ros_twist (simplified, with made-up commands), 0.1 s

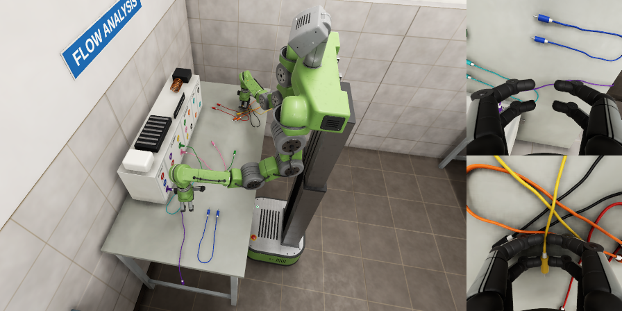R 337 -577 4, 0 0 -100, 15 99 0, 3, tips 18 -8 137, 18 11 135, -18 11 130, -18 -11 130. L 481 316 139, 0 0 -100, -24 97 0, 26, tips 18 21 130, 18 -21 131, -18 -21 131, -18 21 130. Base. Camera 163 896 1284, 11 -62 -78, -98 -17 0

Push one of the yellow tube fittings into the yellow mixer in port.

right_twist: {linear: {x: 0.000, y: 0.000, z: 0.000}, angular: {x: 0.00, y: 0.00, z: 0.00}}
right_gripper: {position: 0.030}
right_thumb: {thumb_x: 0.000, thumb_y: 0.000, thumb_z: 0.000}
right_index: {index_x: 0.000, index_y: 0.000, index_z: 0.000}
right_middle: {middle_x: 0.000, middle_y: 0.000, middle_z: 0.000}
right_ring: {ring_x: 0.000, ring_y: 0.000, ring_z: 0.000}
left_twist: {linear: {x: 0.000, y: 0.000, z: 0.000}, angular: {x: 0.00, y: 0.00, z: 0.00}}
left_gripper: {position: 0.026}
left_thumb: {thumb_x: 0.000, thumb_y: 0.000, thumb_z: 0.000}
left_index: {index_x: 0.000, index_y: 0.000, index_z: 0.000}
left_middle: {middle_x: 0.000, middle_y: 0.000, middle_z: 0.000}
left_ring: {ring_x: 0.000, ring_y: 0.000, ring_z: 0.000}
cmd_vel: {linear: {x: 0.000, y: 0.000}, angular: {z: 0.00}}
